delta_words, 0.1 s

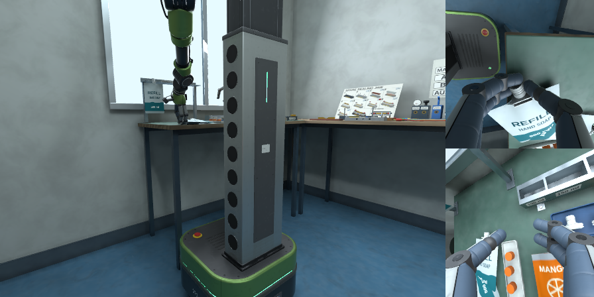R -4 -114 1565, -58 76 28, 77 42 48, 38, tips 0 -28 145, 12 27 147, -12 27 147. L -215 24 1149, 0 97 25, -56 -21 80, 7, tips 0 13 145, 12 -4 142, -12 -17 147. Base. Camera 864, 0 15 99, 100 1 0

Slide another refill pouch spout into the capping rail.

R right 0 tipaway 0 open 1t500500500i500499500m500499500 L right 0 open 4t500503500i500497501m500497500 B500500500
